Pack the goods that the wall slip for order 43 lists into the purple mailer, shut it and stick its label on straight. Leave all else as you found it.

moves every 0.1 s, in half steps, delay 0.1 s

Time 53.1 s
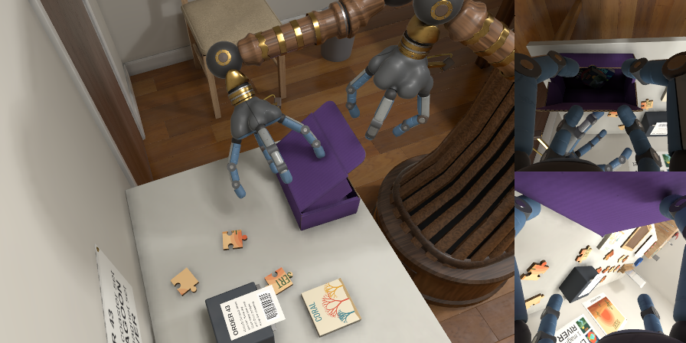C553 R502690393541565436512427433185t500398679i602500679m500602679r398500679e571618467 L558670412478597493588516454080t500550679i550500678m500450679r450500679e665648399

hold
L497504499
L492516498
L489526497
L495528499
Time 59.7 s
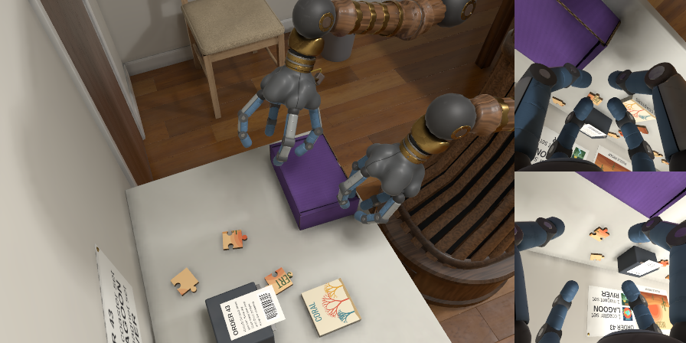C553 R499673401469588464511466407108t500430679i558500679m500558679r441500679e608641477 L543696371452587491584549522034t500527677i528500677m500473677r473500677e677649401

R513528553494524475500t500512500i488500500m500488500r512500500 L459504436508470516500t500502501i501500501m500498501r498500501
R509530550494522471500t500512500i488500500m500488500r512500500 L462504441507472519500
R505528546494518466500t500512500i487500500m500488500r512500500 L464504445506472522500
R501526544495516465500t500512500i487500500m500488500r513500500 L466504448507474524500
R500524542498516466500t500512500i487500500m500488500r513500500e468484475 L467504452508476525500
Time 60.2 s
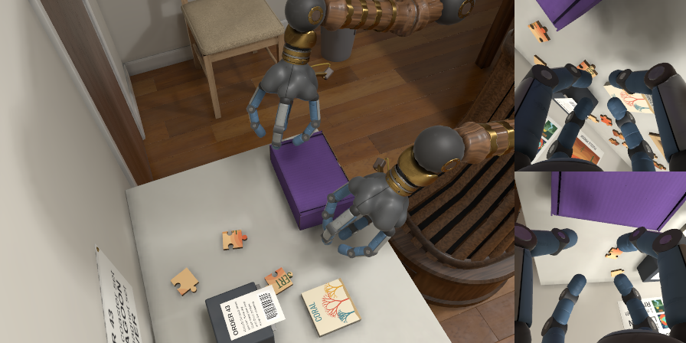C553 R503682416484592465478462410068t500452679i538500679m500539679r461500679e607641480 L529698351441579482563559551039t500530679i529500678m500471678r471500678e670649396

R500524542498516466500t500512500i487500500m500487500r513500500 L469504456509476527500
R499524540499514468500t500512500i487500500m500487500r513500500 L470504458509478527500
R499522540500512469500t500512500i486500499m500487499r513500499 L471504457509480527500
R501516529502510476500t500512500i493500499m500488499r512500499 L470504458512480528500
R501510518501506486500t500512500i493500499m500494499r507500499 L470504458512480528500
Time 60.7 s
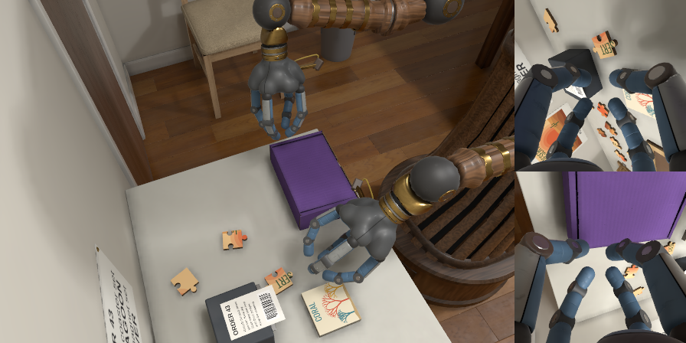C553 R503688426506593464457470415034t500469679i521500680m500522679r478500680e599638476 L520699339429566476538564567040t500530679i529500678m500471679r471500679e667649394

R501504509501504495500t500512500i496500500m500495500r505500500 L471504459512482528500
Rt500502499i494500498m500495498r505500498 L474504464511486526500
Rt500506495i486500493m500486493r514500493 L482502474507490519500
Rt500504500i499500500m500499500r501500500 L491500485506492513500
Rt500505499i496500498m500496498r504501498 L497500495
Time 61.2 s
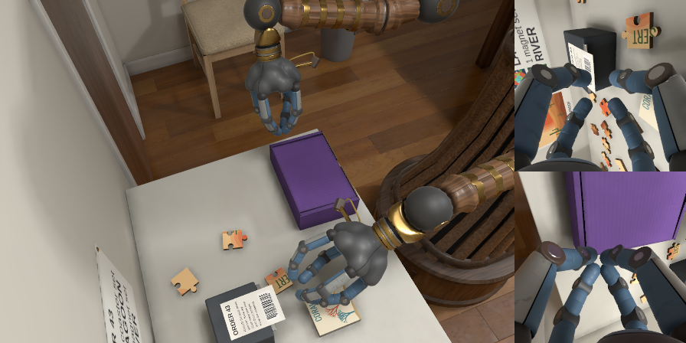C553 R503690428511593464452473417011t500482677i512500677m500512677r489499677e597637476 L512700327420552471512562578040t500530679i529500678m500470679r471500679e663648390

Rt500508497i489501494m500489494r510501494
Rt500500501i502501501m500502501r498501501
Rt500500501i499501500m500499500r501501500
Rt500501500i499501499m500498499 L501498502
Rt500501501i502500501m500501501r498500501
R502500503 L499498503
R500500504t500501500 L500498504
L500496504
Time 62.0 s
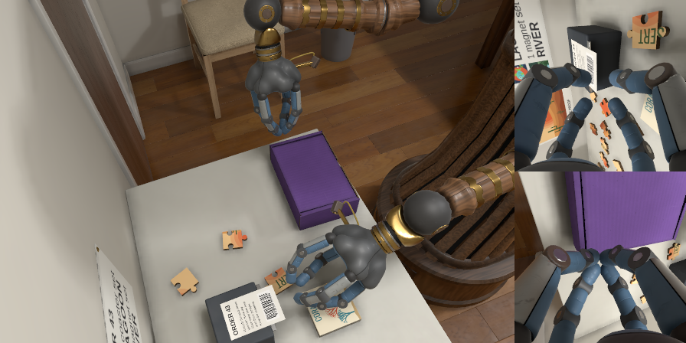C553 R503690428511593464452473416009t500486679i513500679m500514679r487500679e597637476 L511700327419550470509561579040t500530679i529500678m500471679r471500679e663648390

hold
L501498502
hold
L495502499
L480508494
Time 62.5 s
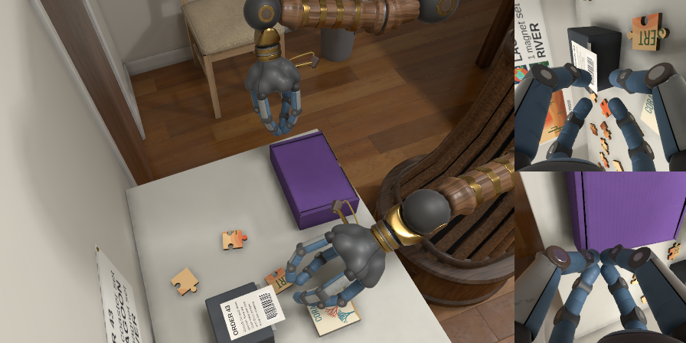C553 R503690428511593464452473416008t500486679i513500679m500514679r487500679e597637476 L511700327419550470509561579040t500530679i529500678m500471679r471500679e663648390

L469514488
L464516487
L465514488
L470508490
L476502491
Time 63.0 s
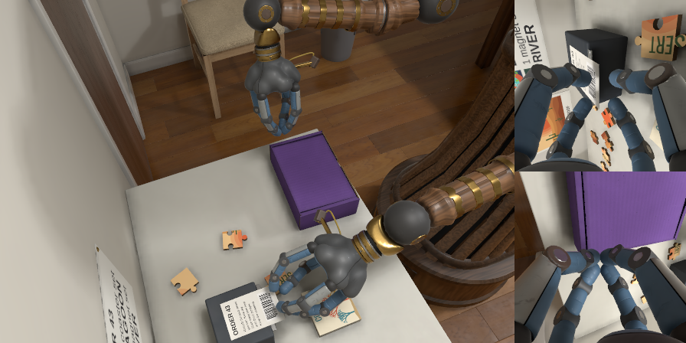C553 R503690428511593464452473416008t500486679i513500679m500514679r487500679e597637476 L501704324419550470509561579040t500530679i529500678m500471679r471500679e654646385

L479500492
L485500495
hold
hold
Lt500497500i498500500m500502500r502500500
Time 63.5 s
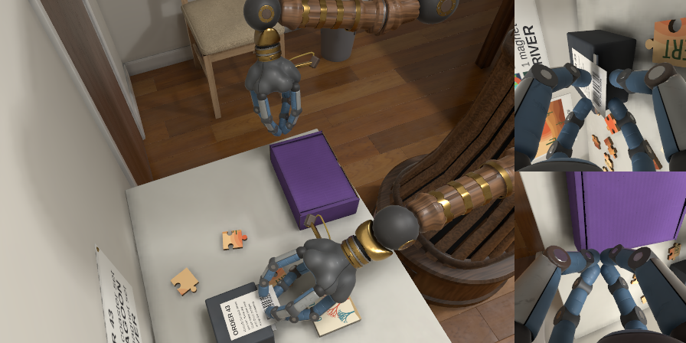C553 R503690428511593464452473416008t500486679i513500679m500514679r487500679e597637476 L497705322419550470509561579040t500530679i529500678m500471679r471500679e648645382

L501498502t500495500i496500500m500504500r504500500
Lt500495500m500505500
Lt500495500i496500500m500505500r505500500
Lt500495500i496500500m500505500r505500500
Lt500495500i496500500m500505500r505500500
Lt500495500i496500500m500505500r505500500
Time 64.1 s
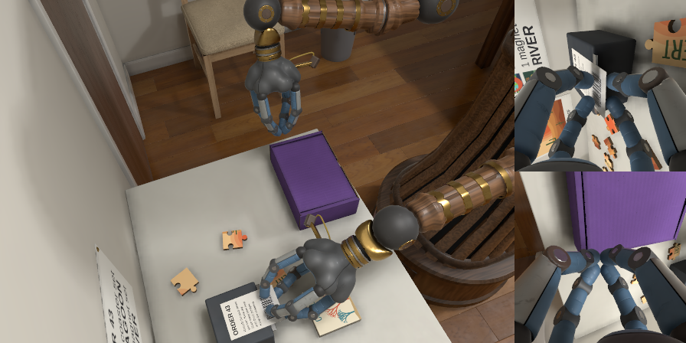C553 R503690428511593464452473416008t500486679i513500679m500514679r487500679e597637476 L497705322419550470509561579027t500523679i524500679m500476679r476500679e648644382

Lt500495500i496500500m500505500r505500500
Lt500495500i495500500m500505500r505500500
Lt500495500i495500500m500505500r505500500
Lt500495500i495500500m500506500r505500500
Lt500494500i495500500m500501500r505500500
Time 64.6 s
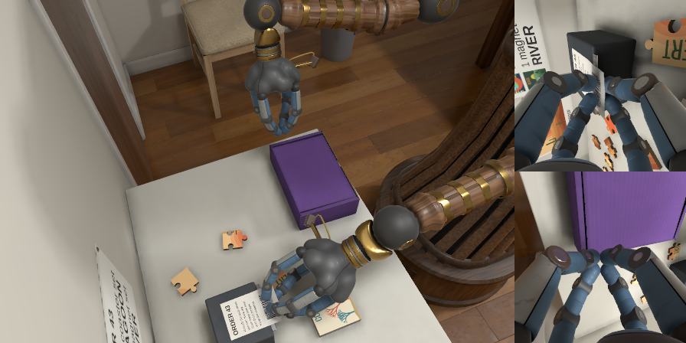C553 R503690428511593464452473416008t500486679i513500679m500514679r487500679e597637476 L497705322419550470509561579013t500515679i518500679m500483679r483500679e648644382

Lt500500499i499500500r506500500
Lt500501499m499500499r506500500
Lr507500499
Lt500495498i493501497m499507497r507500496
Lt500487494i482501490m499518490r517500489
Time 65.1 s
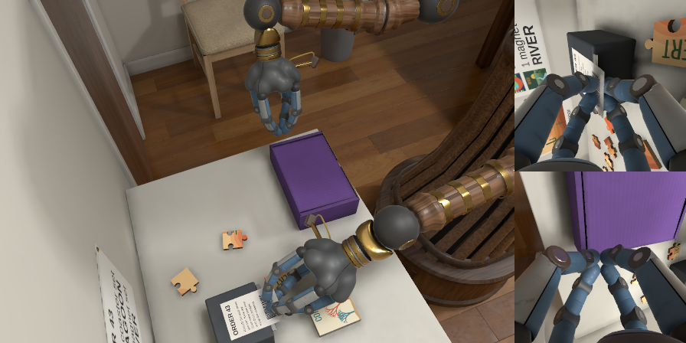C553 R503690428511593464452473416008t500486679i513500679m500514679r487500679e597637476 L497705322419550470509561579012t500514679i517499680m501483680r489500680e649645382

Lt500481489i472501483m499528483r526500481
Lt500481487i471502480m498529480r528500478
Lt500482488i473502481r527502479
L505506501i474502482
Lm498526482r527502481
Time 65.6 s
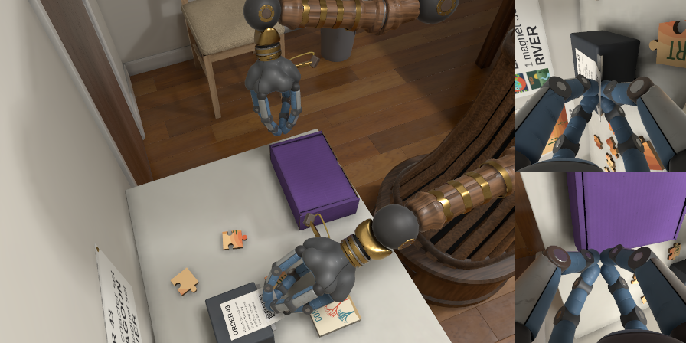C553 R503690428511593464452473417008t500486679i514500679m500514679r487500679e597637476 L496704322418549470508561578002t500509677i512498678m502487678r491498678e648644382

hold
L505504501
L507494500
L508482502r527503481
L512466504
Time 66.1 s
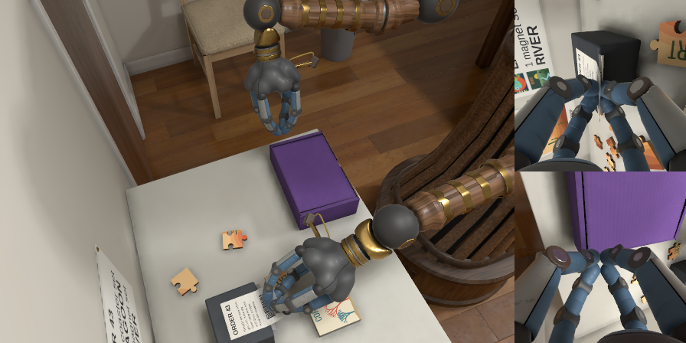C553 R503690428511593464452473417008t500486679i514500679m500514679r487500679e597637476 L496703322419550470508561579001t500509677i511499677m501488677r491498678e648644382

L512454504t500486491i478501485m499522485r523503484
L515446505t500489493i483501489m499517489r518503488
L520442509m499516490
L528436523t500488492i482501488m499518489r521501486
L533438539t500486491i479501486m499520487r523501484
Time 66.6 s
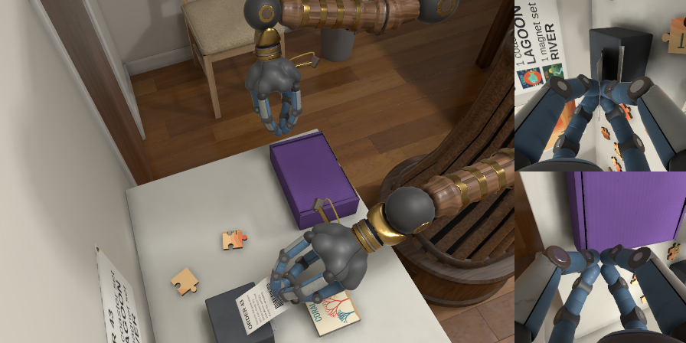C553 R503690428511593464452473416008t500486679i514500679m500514679r487500679e597637476 L502688324419550470509561579001t500510677i511500677m501489677r491499678e656647386

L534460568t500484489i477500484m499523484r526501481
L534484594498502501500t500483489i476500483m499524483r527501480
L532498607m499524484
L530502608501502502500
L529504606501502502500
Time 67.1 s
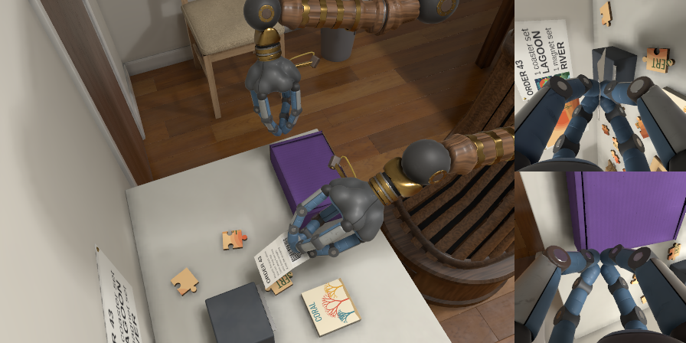C553 R503690428511593464452473416008t500486679i514500679m500514679r487500679e597637476 L510683346419550471510561578001t500509677i511499677m501489677r491499678e667649395

L530504608500502500500t500485491i479501486m500520487r524501483
L530502608500502500500t500487492i481501488m500517489r522501486e538500536
L531502605500502500500t500489493i484500490m500515491r520501487
L531502605500502500500t500487492i481500488m500518489r522501485
L530502611t500488493i483500490m500515491r520501487
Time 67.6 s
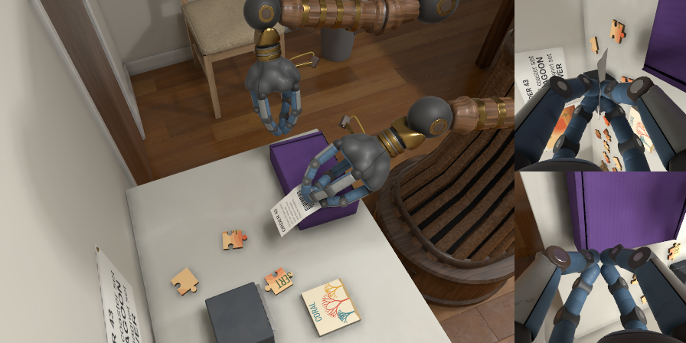C553 R503690428511593464452473417008t500486679i514500679m500514679r487500679e597637476 L520684378418550473511561578001t500510677i511500677m501489677r491499678e682648406

L529502606500502500500
L530504603500504500500
L530508596
L529514583
L523528554r520501486
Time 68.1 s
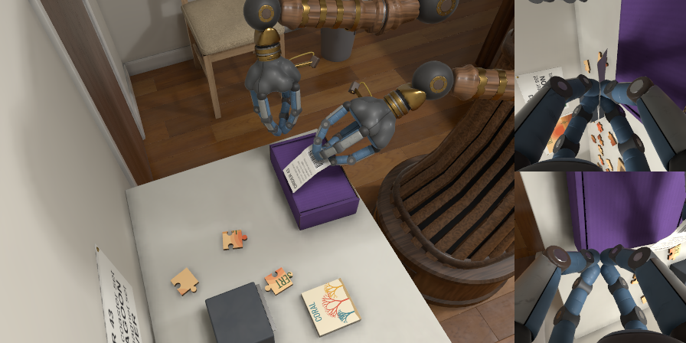C553 R503690428511593464452473417008t500486679i514500679m500514679r487500679e597637476 L527686403418550474513561578001t500510678i511499677m501489677r491499678e689647410

L519542524
L516540507501502502500
L513530502r521501486
L508514502
L505504501
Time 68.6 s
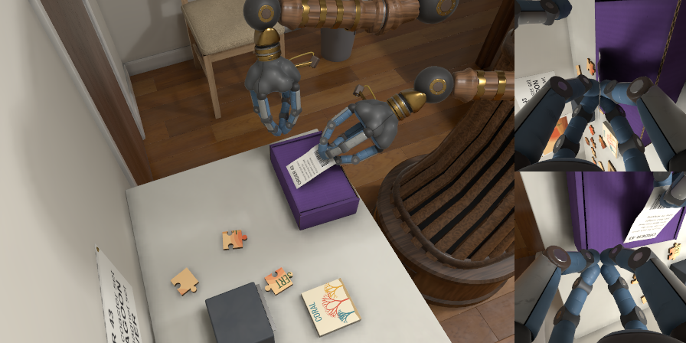C553 R503690428511593464452473417008t500486679i514500679m500514679r487500679e597637476 L531695408417550475513561578001t500510678i511499677m501489677r491499678e692647413

hold
hold
Lm500514492
hold
hold
L503498498i483501489
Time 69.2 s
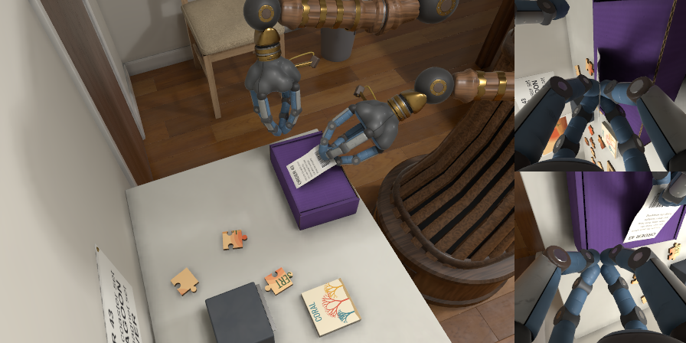C553 R503690428511593464452473417008t500486679i514500679m500514679r487500679e597637476 L531695408417550475513561578001t500509678i511499677m501489677r491499678e693646413

Lm501514491
hold
hold
Lm498517489r519501487
Re492500507
Lt500498499i497501499m499503499r505501498
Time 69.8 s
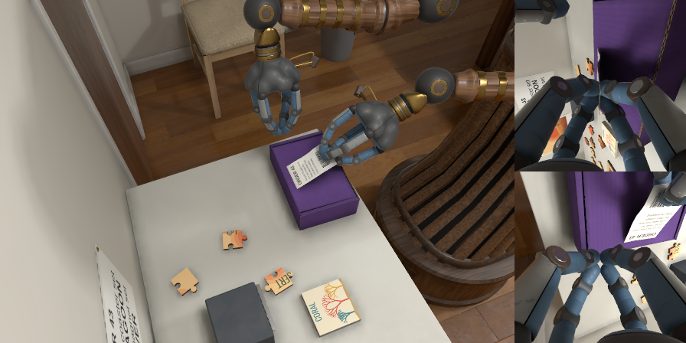C553 R503690428511593464452473417008t500486679i514500679m500514679r487500679e597637476 L532695408417550475513561578001t500509678i511499677m501489677r491499678e693646413

Re490502515 Lt500493496i490501494m499510494r513501492
R505500492502500499500 L503500501501500497500t500488492i482500489m499517489r520501487
R509504480508498498500 L501502502502500492500
R516508457515498498500 L500504500504500484500
R521514438522498498500 L500508500507500477500t500488493
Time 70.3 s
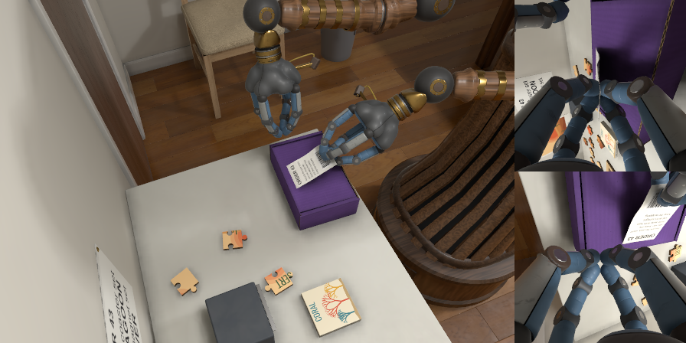C553 R504691427512593467452476415008t500486679i514500679m500514679r487500679e595637477 L532695408419553475515560579001t500510678i511499677m501489677r491499678e692647413

R525518426528498497500 L501510502508500474500t500486491i480501487m499520487r522501485
R527518421530498496500 L502510503508500471500t500484490i477501485m499522485r525501483
R525520426528498497500 L500510504510500470500t500482488i475500482m499525483r528501480
R524522443527498498500 L499508503510500473500
R522522463523498500500 L501508502507500477500
